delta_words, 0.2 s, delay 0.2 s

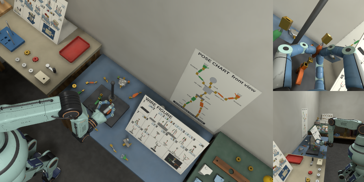R -12 1407 605, 66 1 75, 75 -16 -65, 7, tips 0 -15 131, 7 8 130, -7 7 131. Base. Camera 2192, 8 89 44, 100 -9 0

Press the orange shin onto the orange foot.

R left 1 down 3 tipleft 1 close 7t500508496i494493493m507493493
